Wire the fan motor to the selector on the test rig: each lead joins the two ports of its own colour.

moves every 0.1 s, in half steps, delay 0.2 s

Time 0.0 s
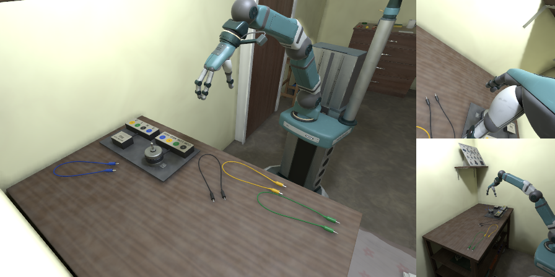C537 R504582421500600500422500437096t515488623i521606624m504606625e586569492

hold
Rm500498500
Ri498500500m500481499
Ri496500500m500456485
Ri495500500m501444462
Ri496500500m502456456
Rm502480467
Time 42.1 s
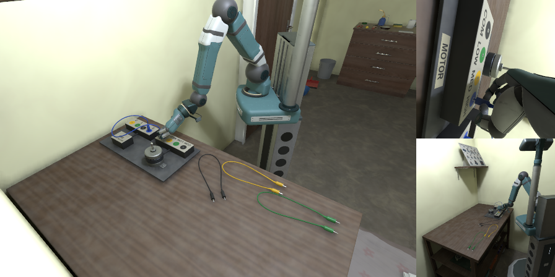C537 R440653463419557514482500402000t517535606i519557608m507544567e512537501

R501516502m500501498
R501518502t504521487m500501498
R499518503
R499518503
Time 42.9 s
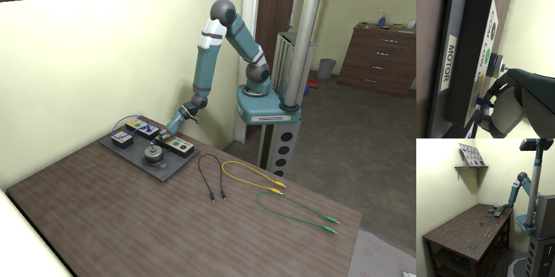C537 R440655463418556514482498402000t516535605i519557608m507545563e510539500

R499510503
R498500501
R498496501
R498494501
hold
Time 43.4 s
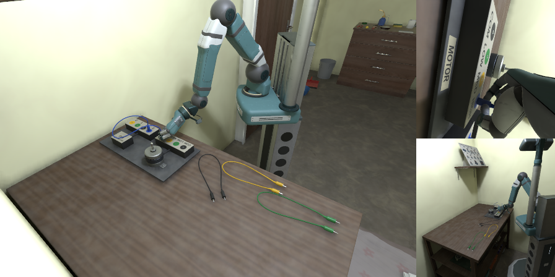C537 R440655463419557514482499402000t516535605i519556608m507545563e511539500

Rt503522486
hold
hold
hold
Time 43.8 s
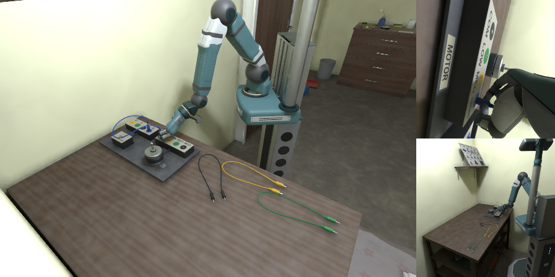C537 R440654463419556514482499402000t517535606i519556608m507545563e511539500

Rt501512494i502488493
Rt500499500i500499500
Rt500498500i500502500
Rt498495501i496503499
Rt499491501i498510499m500499503
Rt499489502i498512499m500500506
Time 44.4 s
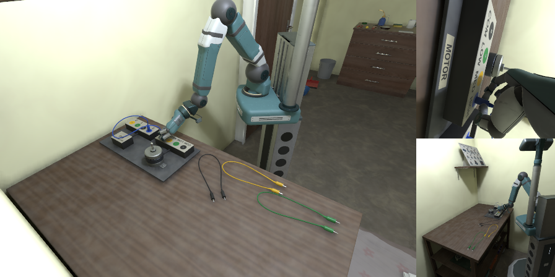C537 R440654463419556514482499402002t518534606i520558609m507545563e511538500

Rt500495500i498508499m500498507
Ri499502500m499500506
Rt500502499m499500505
Rm500501504
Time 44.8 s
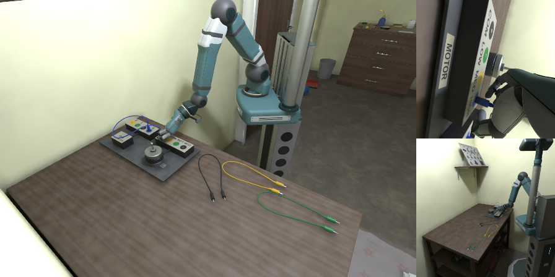C537 R440654463419556514482499402017t517524607i518569608m507544568e511538501

R504496498
R508488498500498500500m500500503
R517478498m500500501
R525468497500496500500
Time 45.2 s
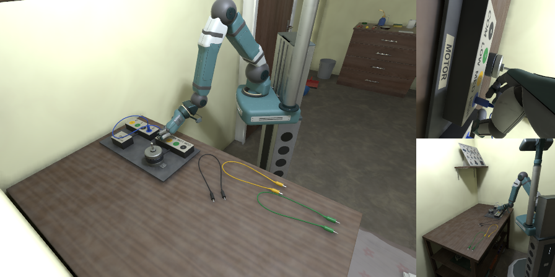C537 R440654463419556514482499402015t517526606i517568608m506544573e511538501

R528454493499496498500
R527442491498496496500
R530448479492500488500
R534470459482504477500
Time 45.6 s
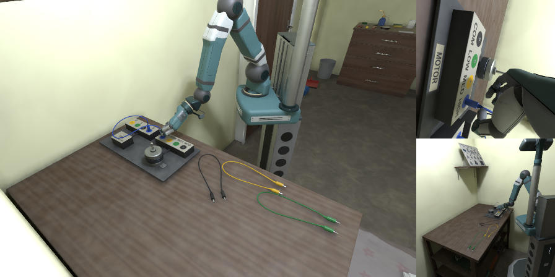C537 R445647462419557512485499401015t517526606i517568608m506544574e518533504

R539498439475508466500
R547518426470512457500
R552530419468516453500
R553532417469518450500
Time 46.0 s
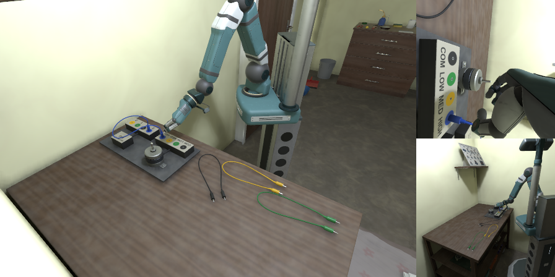C537 R452641454428569507482491402015t517526606i517568608m506544574e528529507

R552534415474520450500
R555534416476522450500
R557536415476524451500
R557536415478526451500
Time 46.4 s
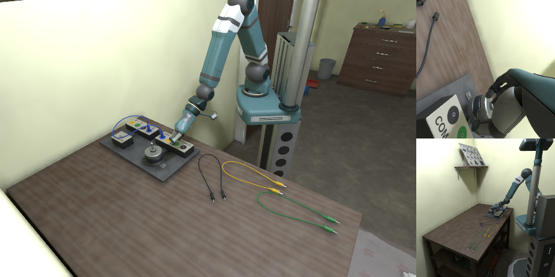C537 R463648437457590498464480409015t517526606i517568608m506544574e527531500

R556536413483528451500
R556534413485530450500
R553532421487530455500
R546524434490526465500
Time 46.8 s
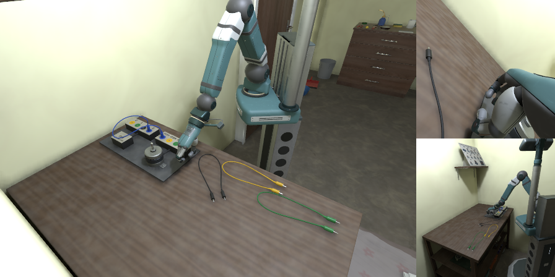C537 R475656420490599489441485420015t517526606i517568608m506544574e525536490

R534516450492518475500
R523508469497512484500
R512504483497508490500
hold
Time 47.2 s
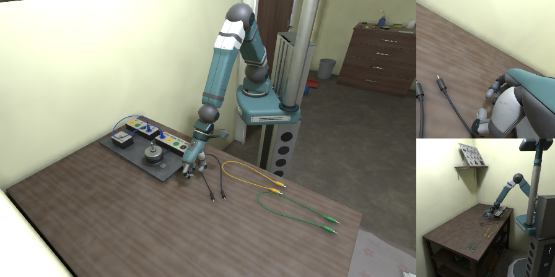C537 R485662406513597482425498433015t517526606i517568608m506544574e525541482

hold
hold
R513502485495506494500
R526506465490514485500
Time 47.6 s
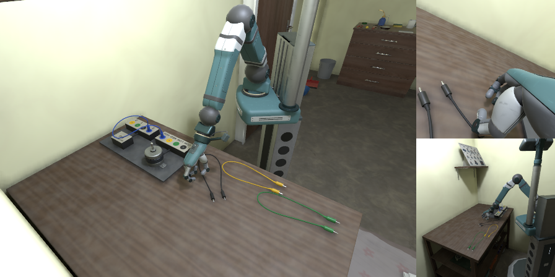C537 R487662403517597480423500436015t517526606i517568608m506544574e525542480

R536512451485520478500
R542514444483524475500
R541514447486524476500
R535516457488518479500
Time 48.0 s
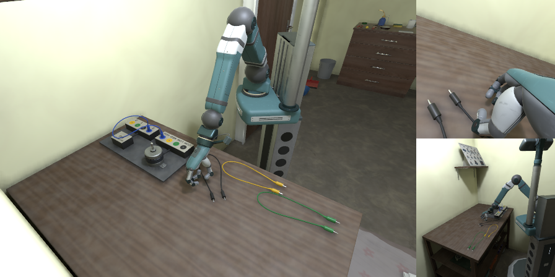C537 R492664397523593473418504443015t517526606i517568608m506544574e526544477

R521522474492512488500
R511528490496506495500
R504524498499502498500
R500516500
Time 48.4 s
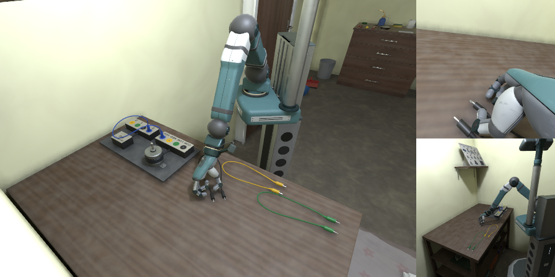C537 R498666388532587462412511453015t517526606i517568608m506544574e528549471

hold
hold
hold
R500502500497498504500t500505500i500495500
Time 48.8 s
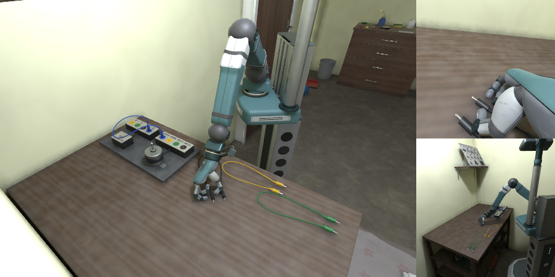C537 R499671387532586461412512454015t517526606i517567608m506544574e527551469

R500504500496496506500
R500504500495494509500
R499504498495494509500i501495500
R499504498495494509500t500502500
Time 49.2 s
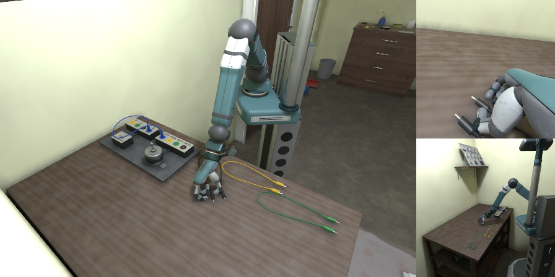C537 R499671387531586460412510453010t517529606i518564607m506544574e527551469

R500504500495494509500t500498500i500496501
R500502500t500496500i500496501
Ri500496500
Ri501495500
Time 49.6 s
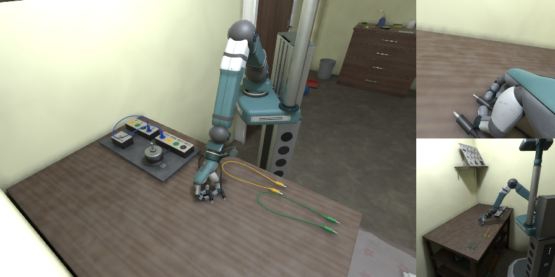C537 R498671387527587458414502449005t517531606i518560607m506544574e527552468

Ri500495500
Ri500495500
Rt500502499i500499499
Rt501505499i501498498m500500498
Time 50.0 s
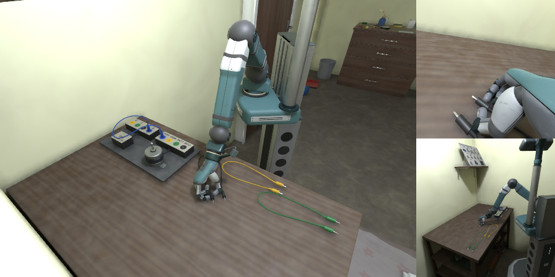C537 R498671387527587458414501448007t517528606i519555608m506544574e527552468

Rt501508497i501496496m500500497
hold
Rt500505498i501494497m500500497
Ri501493497m500500497
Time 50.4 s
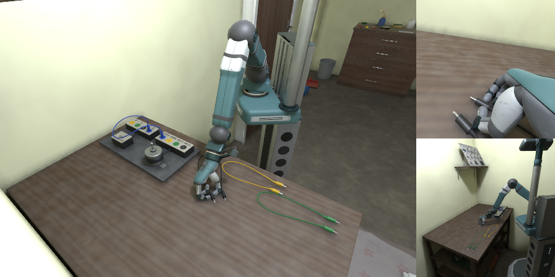C537 R498671387527587458414502448003t518531606i519554607m507544573e527552468

R500498500i501492497m500500497
R500484500m500500497
R499466503501498502500m500500497
R492450515503492512500t500500499i501494496m500500497
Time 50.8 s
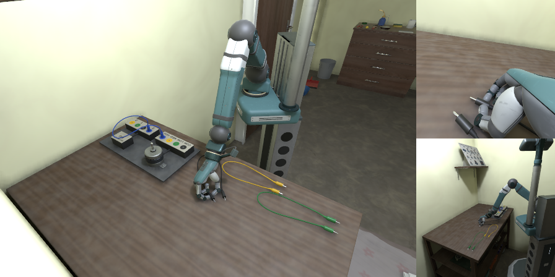C537 R498671387527587458414502448001t518533606i519555608m507544569e527552469

R482448531506484522500t500499499i501495497m500500497
R472454547510474535500t500499500m500501498
R466462559513468545500
R463466567515466548500m500500501
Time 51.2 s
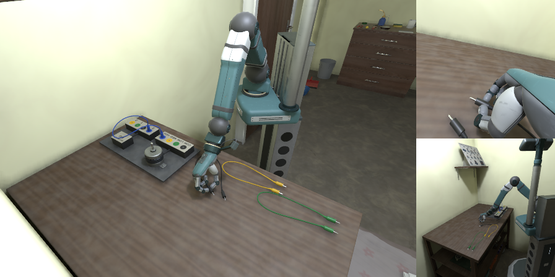C537 R496663390522589461418496443002t518532606i519555608m507544566e528546474

R463468567517466549500
R461470566520468550500
R461470566520468550500
R462472567522470549500
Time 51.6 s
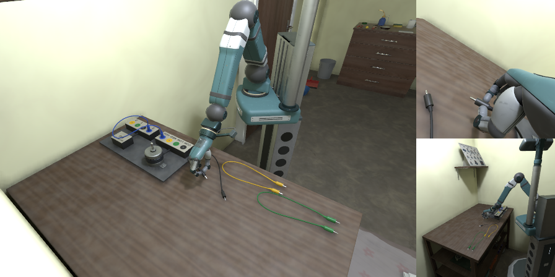C537 R488655404498596473438478425003t518531607i519555608m507544565e529538484

R463472567524470550500
R463472567524472550500
R462474567526474550500
R460474568527474551500
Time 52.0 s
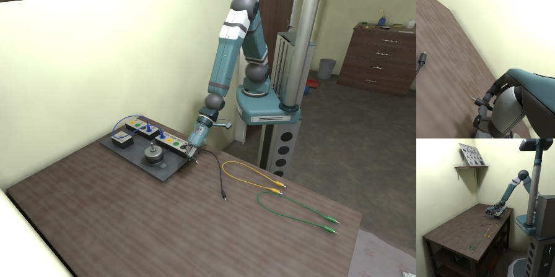C537 R479649418468594484466473410003t518531607i519555608m507544566e530533493

R459476567529476550500
R462486565528480544500
R465500561525486537500
R473520549516494523500
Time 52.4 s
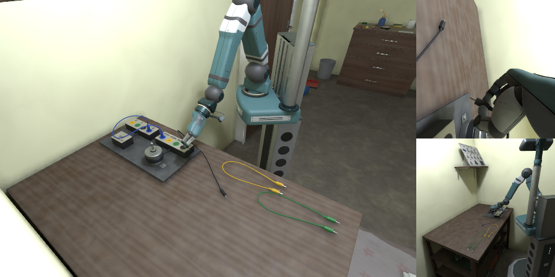C537 R471643432439579492492483402003t518531607i519555608m507544566e531529500

R477534535507502510500
R484532523502504504500
R491522513
R497510508500502500500
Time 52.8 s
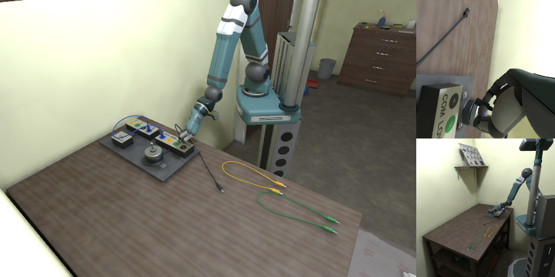C537 R465646442426567497499495400003t518531607i519555608m507544566e528530501

R499504503
hold
hold
R503504501507496501500
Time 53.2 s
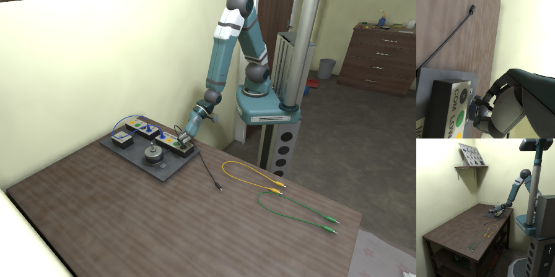C537 R464649444425567498498495400003t518531607i519555608m507544566e526532499

R504508500513494500500
R504508500515492499500
R504508498513494498500
R501508497508496498500
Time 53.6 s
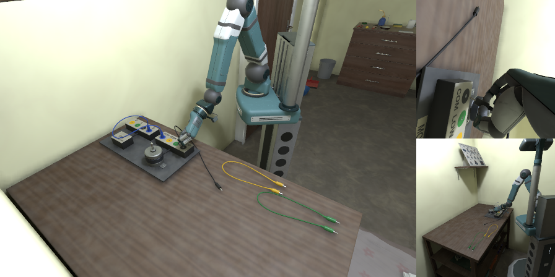C537 R464650444425566499500499400003t518531607i519555608m507544566e526532499

R496510495
R496508497
R500506500
Rt500502499
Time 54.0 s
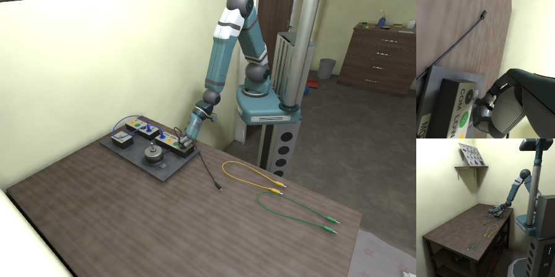C537 R464652443426567501503506400003t518531607i519555608m507544566e525532498

Rt500502498i501495497m500500499
Rt500503498i501494497m500501498
Rt500503498
Rt500504498i501493496m500501498
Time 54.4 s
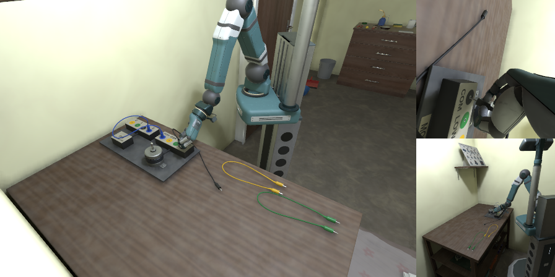C537 R464652443426567501503505400003t517532606i519554608m507544566e525532498

hold
R501498502
R501492502
R500490500
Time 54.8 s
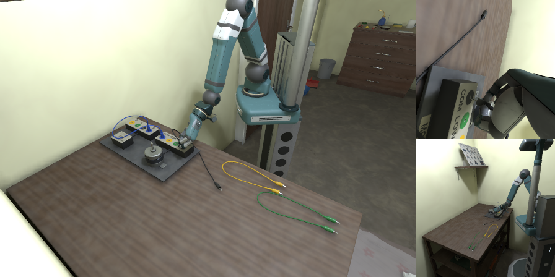C537 R464652443426567501503505400002t517533606i519555608m507545563e525532498

R500490500t500500499i501494497
Rt500498500i501496498
Rm500499501
Rt500500499i501495497m500499502
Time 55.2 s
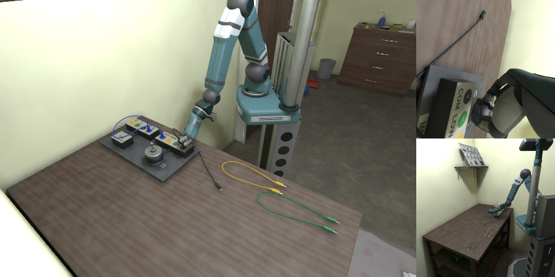C537 R464651443426567501503506400002t517533606i519555608m507545563e526532499

Ri501496498
hold
hold
R501502502488506499500
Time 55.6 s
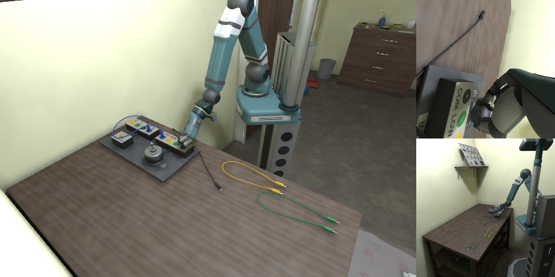C537 R464650443426567501503506400003t517531607i519554608m507544564e526531499

R502506504479512497500
R499510503483510497500
R495510498
R495508498
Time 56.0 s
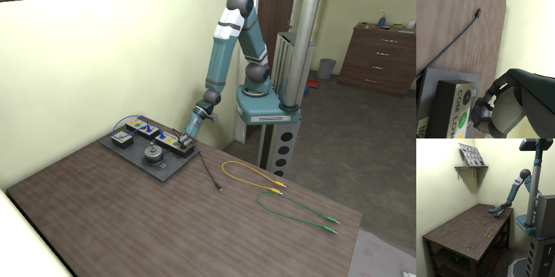C537 R464651443426568499499498400003t517531607i519554608m507544565e525532498

R500506500
hold
hold
hold
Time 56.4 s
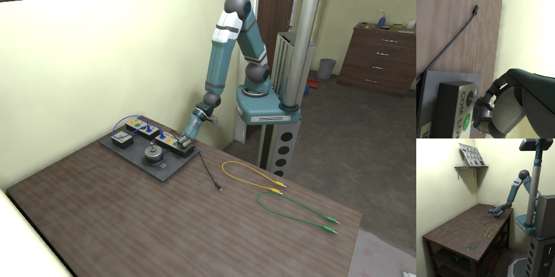C537 R464653443427568499497495400003t517531606i519554608m507544565e523534497

R503500501499498503500
R507500501500498504500t501502499m500500501
R512500501499496507500
R514502502499496507500
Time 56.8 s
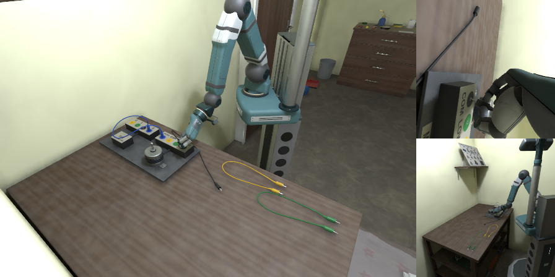C537 R464653443426567498498495400003t517531606i519554608m507544565e523534496

R512504501498496505500m500500499
R509504500t501503498i500495497
R504504500501498502500i501494497m500501498
Rt501504498i501493496m500501498
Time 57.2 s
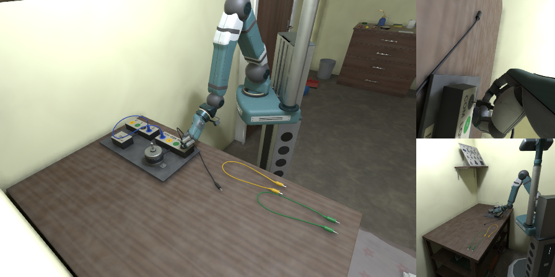C537 R466653443423564495501494400003t517532606i519554608m507544565e523534496

Rt501504497
Rt501504497i501492495
hold
hold
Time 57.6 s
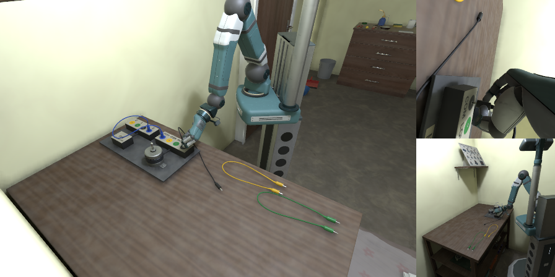C537 R467653443423564495502494400002t517533606i519555609m507545563e523534495

R499502503494502501500t502506496i503489493
R499502503492504502500t502513492i504483488m500499501
R499506503494502501500t503520487i505478482
R501510502
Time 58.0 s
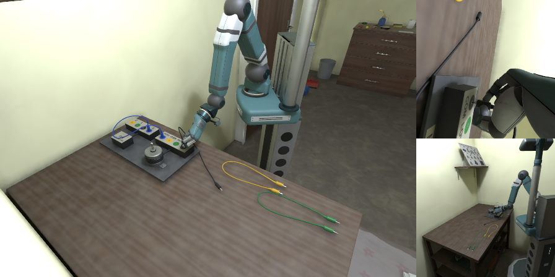C537 R467653443423563494501492400002t517533607i518555609m507545563e523534495

R501512502t504522486i506475481m500501499
R501514502
R498514501i506475480
R499516503
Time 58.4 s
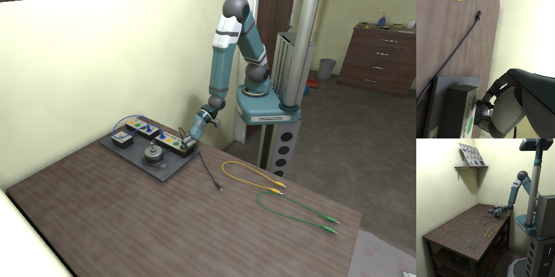C537 R467654444422563494500490400001t517534607i519555609m507545563e522535494

R499518503
R501518502
R501520502
R501524502
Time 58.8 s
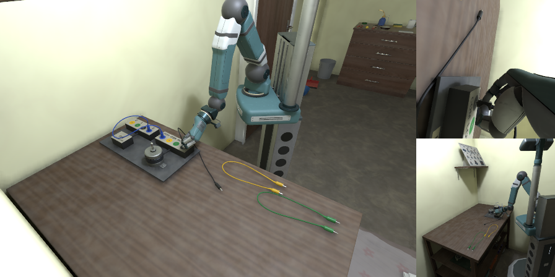C537 R467654444422562493500490401001t516534607i518555610m507545563e521536493

hold
hold
R498506501
R498500501
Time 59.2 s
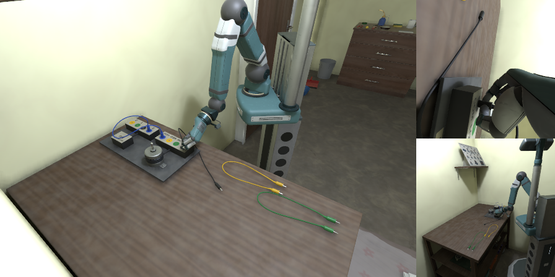C537 R467656444422563493500490401001t516534606i518556610m507545563e520537492

R500496500
R500494500
R500494500t504522485i506476480
hold
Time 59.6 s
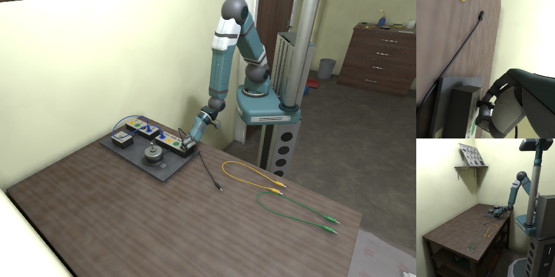C537 R467655444423563494500491400001t517534607i518555610m507545563e521537493

hold
R500500500500500500500
hold
hold
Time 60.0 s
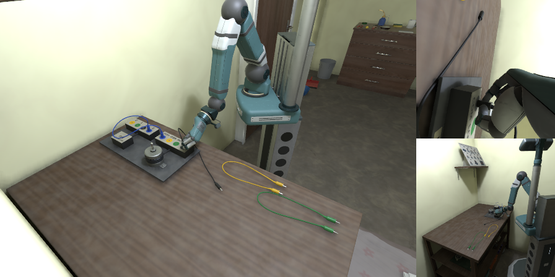C537 R467655444423563494500491400001t517534607i518555610m507545563e521536493

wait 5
Rt502517490i504482487
R500498500t500505497i501494497
Rt500499500i500501500
R500496500497500499500t500496500i500503500
Rt500494500i499506499m500500501
Rt499488500i498514498m500499505
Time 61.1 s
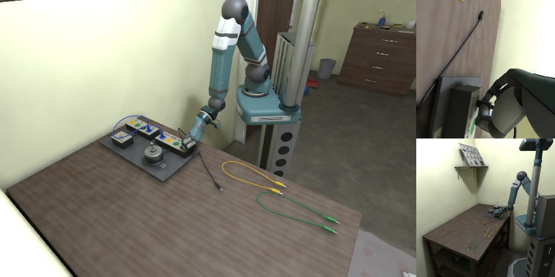C537 R467655444423563494500491400003t517533607i518556610m507545563e521536493

R500502500500500500500t500492500m500499506
Rt500498499i499507499m500500506
Rt501503499i500500499m499500506
Rm499499505
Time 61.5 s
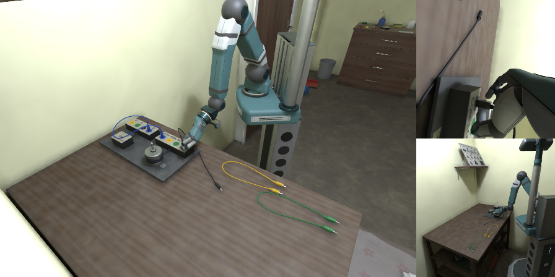C537 R467655444423563494500490401019t517523607i517569608m507544568e521536493

R503498501m500499504
R507490501t500501500
R512482501500498500500m500500501
R515472499500496500500
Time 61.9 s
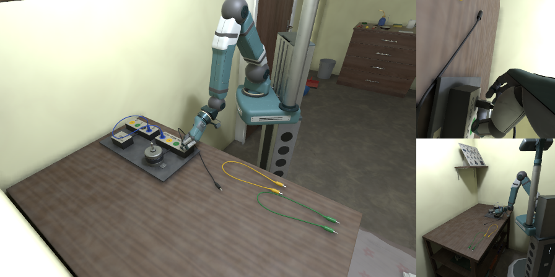C537 R467655444423563494500490401015t517526606i517568608m506543573e521536493

R517462498
R515448495500496500500
R516438492498498496500
R518434491494502487500
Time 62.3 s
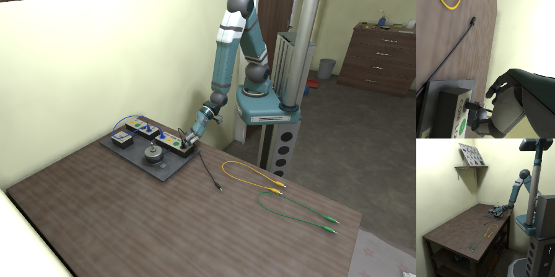C537 R470648443423563492502490401014t517527606i517568608m506543574e526532497

R522444490490508478500
R521476479486514467500
R518512464484518457500
R517532456482522453500
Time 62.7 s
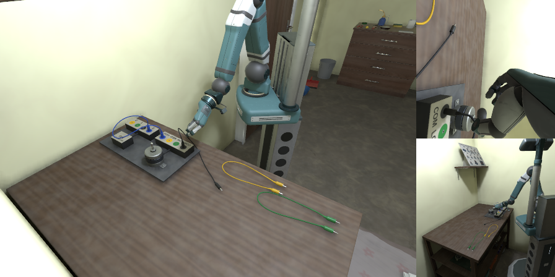C537 R474636441430571491498485401014t517526606i517568608m506543574e537525508

R516536455482524453500
R518536456482526453500
R519536457483526455500
R519536457485528456500
